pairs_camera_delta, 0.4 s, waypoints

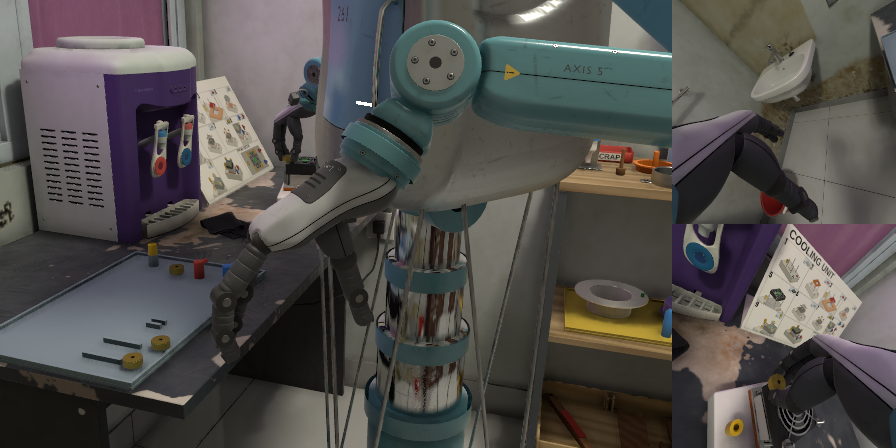R -108 -158 1531, -1 96 29, -67 -23 71, 16, tips 15 32 124, 24 65 126, 6 61 124. L -31 81 533, -2 95 31, 90 -12 41, 96, tips 15 12 123, 21 -106 124, 4 -106 125. Base. Camera 1163, 2 -95 -31

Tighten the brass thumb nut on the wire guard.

R: position x=-1 y=+1 z=-1 rotation rx=-0.3 ry=+46.4 rz=+15.1 grip=-15 thumb thumb_x=+5 thumb_y=+12 thumb_z=-3 index index_x=-1 index_y=-7 index_z=-3 middle middle_x=+0 middle_y=-3 middle_z=-1 | L: position x=+0 y=+0 z=+0 | base forward=+0 left=+0 turn_left=+0.0
